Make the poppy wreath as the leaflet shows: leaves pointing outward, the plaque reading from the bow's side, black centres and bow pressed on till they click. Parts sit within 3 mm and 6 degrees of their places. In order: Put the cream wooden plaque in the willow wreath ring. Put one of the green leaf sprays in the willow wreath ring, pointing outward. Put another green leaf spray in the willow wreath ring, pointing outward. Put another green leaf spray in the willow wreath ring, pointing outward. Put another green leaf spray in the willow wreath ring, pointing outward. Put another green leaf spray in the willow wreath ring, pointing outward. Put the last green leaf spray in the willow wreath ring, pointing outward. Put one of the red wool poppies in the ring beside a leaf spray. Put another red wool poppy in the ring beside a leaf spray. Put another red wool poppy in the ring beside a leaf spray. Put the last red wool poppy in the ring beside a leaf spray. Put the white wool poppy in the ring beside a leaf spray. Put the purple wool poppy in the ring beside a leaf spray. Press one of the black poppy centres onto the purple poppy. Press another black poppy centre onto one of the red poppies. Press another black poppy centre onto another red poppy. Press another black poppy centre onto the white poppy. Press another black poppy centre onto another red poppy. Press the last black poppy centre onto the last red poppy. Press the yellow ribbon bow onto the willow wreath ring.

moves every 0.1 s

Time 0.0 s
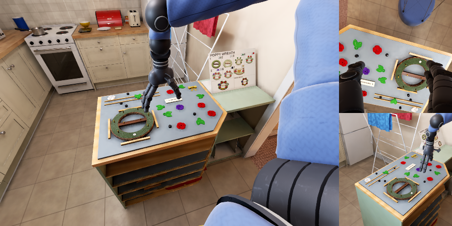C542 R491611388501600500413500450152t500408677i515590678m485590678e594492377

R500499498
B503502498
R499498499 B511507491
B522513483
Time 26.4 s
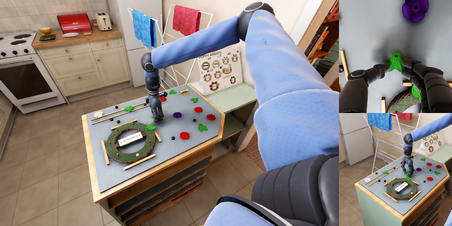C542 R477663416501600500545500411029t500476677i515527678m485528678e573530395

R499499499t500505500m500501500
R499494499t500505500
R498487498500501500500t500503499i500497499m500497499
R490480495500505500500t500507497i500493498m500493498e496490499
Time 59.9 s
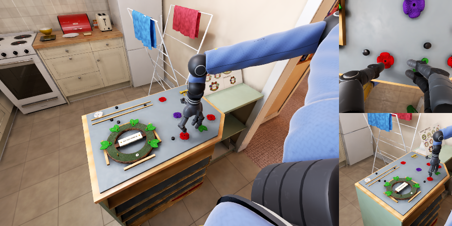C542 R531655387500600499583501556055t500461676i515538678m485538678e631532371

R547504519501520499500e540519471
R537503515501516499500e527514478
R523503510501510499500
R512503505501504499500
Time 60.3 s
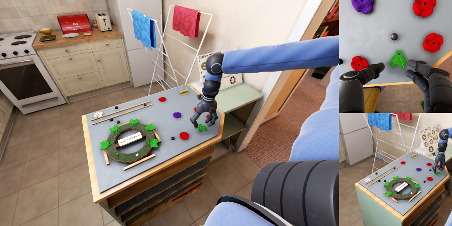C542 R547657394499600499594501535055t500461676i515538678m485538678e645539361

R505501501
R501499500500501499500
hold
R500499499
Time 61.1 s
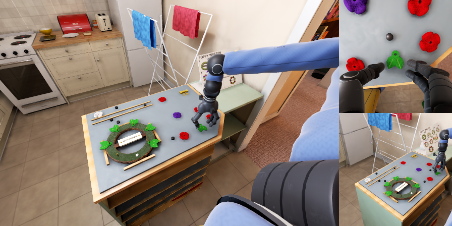C542 R549659395500600500594500533053t500461676i515538678m485537678e645540361

R500512499i500495500m500495500
R500510499t500505500i500495500m500495500
R499505499t500505500i500495500m500495500e501509500
Ri500495500m500495500e502510499
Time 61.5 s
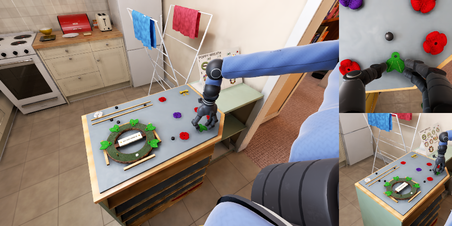C542 R549664395500600500594500534041t500468676i515531678m485531678e645542361

R500499498500500500500t500505500i500495500m500495500
Rt500505500i500495500m500495500
Ri500495500m500495500
Rt500505500i500495500m500494500
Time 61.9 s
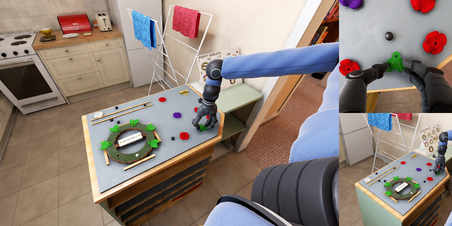C542 R549664395500600500594500534033t500471677i515527678m485528678e645543361

Rt500505500i500495500m500494500
Rt500505500i500499500m500498500
Rt500505500i500500499m500499499
R499494498t500506500
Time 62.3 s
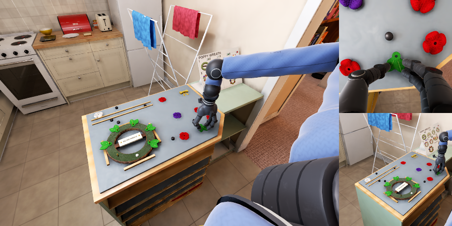C542 R549664396500600500594500534028t500476677i515527679m485527679e645543361

R497487497
R486482492500503500500t500504498i500495499m500495499
R472479485500505500500t500508496i500491498m500490498
R457481478500507500500t500512495i500488497m500487497e473483522
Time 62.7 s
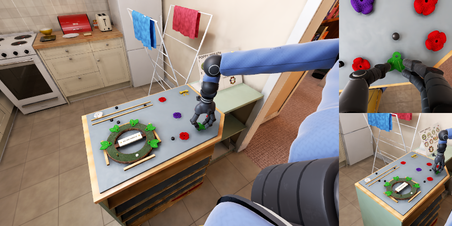C542 R543657392500600500595500530028t500476677i515527678m485527679e642541364

R448485473500509500500e461480529
R445488471500510500500e455481531
R446490470499511500500e452484530
R445491470499511500500e447486530
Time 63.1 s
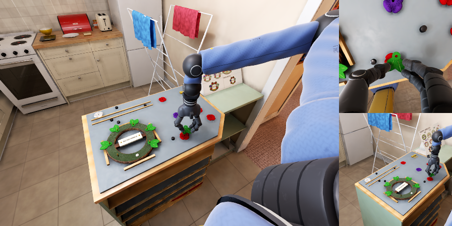C542 R521652380501600501599499515028t500476677i515526678m485527679e621531377

R444492470499510501500e445486527
R444493469499510501500
R445494470500511501500
R444495470500510501500e438492520
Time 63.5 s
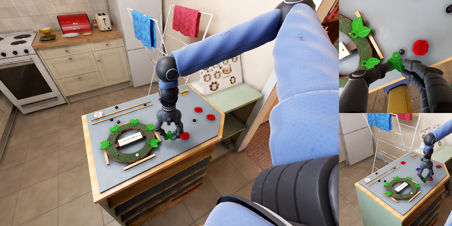C542 R497649367501600501600499499028t500476677i515526678m485527679e593524389

R444496470499510501500e435492516
R444496470499510501500e434494512
R445497470500510501500
R446498470500510501500
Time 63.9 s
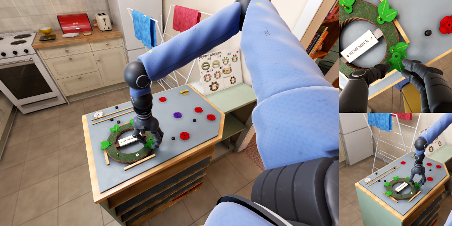C542 R473648354501600501599499484028t500476677i515526678m485527679e562520395

R445498470499510501500e436500502
R445499470499510501500
R446501471500509501500
R454503475500508500500
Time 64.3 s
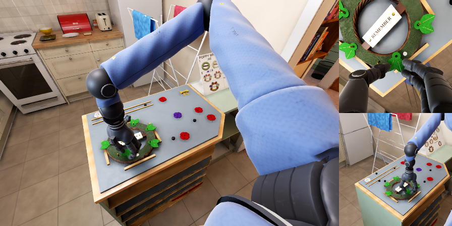C542 R449648341501600500595499469028t500476677i515526678m485527679e532521394

R463503480500506500500e459506495
R476504486500504501500e476505497
R487503492
R495501497
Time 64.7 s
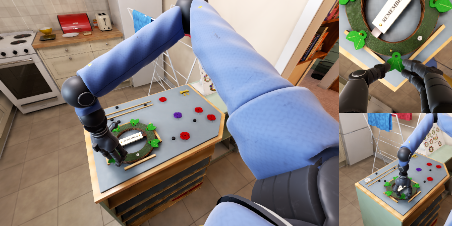C542 R438650334501600500593499462028t500476677i515526678m485527679e518522392

hold
hold
hold
R499499501
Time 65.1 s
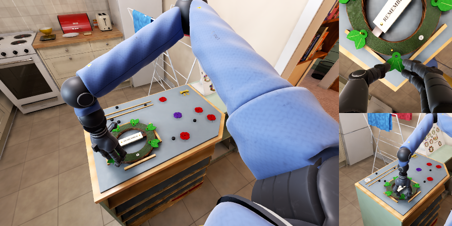C542 R437650334501600500593499463028t500476677i515526678m485527679e517523392

R498500503
R498500504500499501500
R498500504
R498500504499499500500
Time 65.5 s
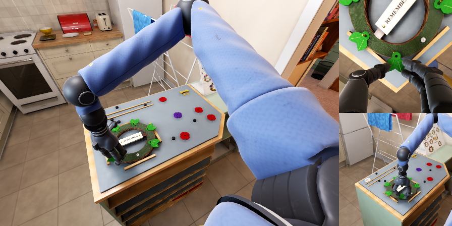C542 R436651336500600500593500463028t500476677i515526678m485527679e519523392

R497501503
R497501503
R498501502
R499502501
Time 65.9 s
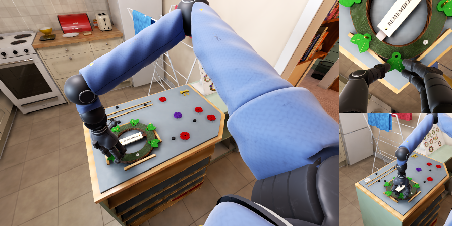C542 R436652338500600499593499464028t500476677i515526678m485527679e519524393

R499503499
R499504498
R500505498
R500505499
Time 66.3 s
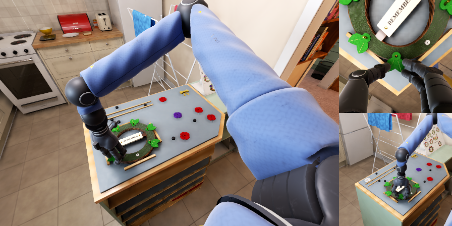C542 R435654338500600499593499464028t500476677i515526678m485527679e519526393

R500504499
R499504499
R499505499
R500505499
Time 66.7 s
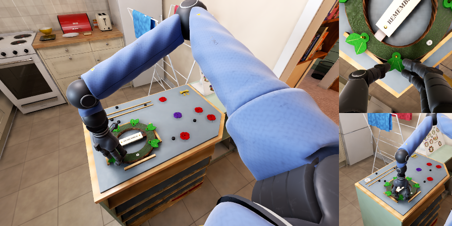C542 R435656338500600499593500464028t500476677i515526678m485527679e518528393

R500504499
R500502499
hold
R500499499
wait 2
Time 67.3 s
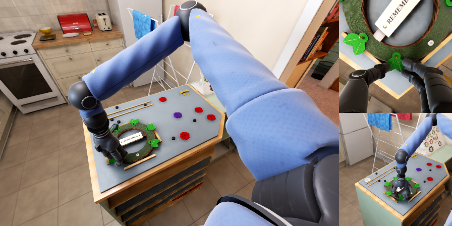C542 R435658339500600499593500464028t500476677i515526678m485527679e518529394

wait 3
Rt500510496i500491498m500491497
R499498498t500499498i500500499m500500498
R499497498t500485500i500512500m500512499
R500496499t500480500i500517500m500517500
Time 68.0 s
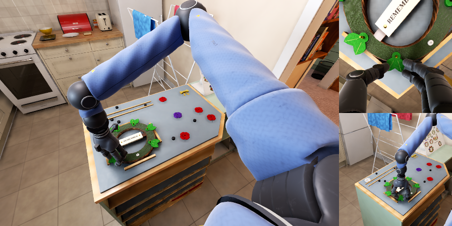C542 R435657338500600499593500464039t500469676i515531678m485531678e518528393

R500493499t500481500i500516500m500516500
R502489499t500490500m500509500
R511487504500506500500
R524487510500513500500m500501500
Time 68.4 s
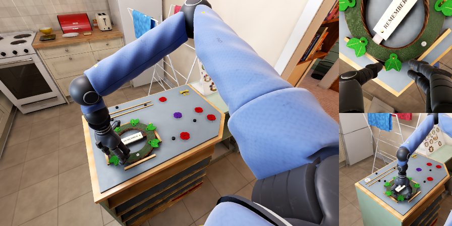C542 R439653340500600499591500458065t500455677i515543678m485543678e522526394

R539491518500520500500
R549496523500525500500e560500506
R553499525500527499500
R554499524500528499500
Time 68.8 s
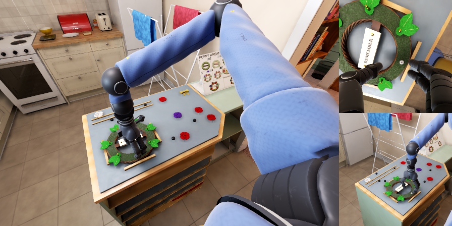C542 R457651350499600499572500431066t500455677i515544678m485543678e546526397

R553499524500528499500
R553499525500528499500e568506494
R554500525500528499500e565504489
R554501525501528498500
